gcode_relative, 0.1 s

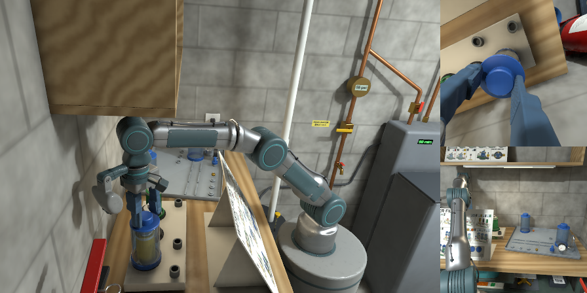R 474 506 189, 0 1 -100, 18 98 1, 50. Base. Camera 51 1014 720, 34 -84 -42, -91 -40 7

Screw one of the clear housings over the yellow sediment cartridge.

G91 G1 X-0.2 Y0.3 Z0.0 A0.1 B0.1 C0.6 S55.6
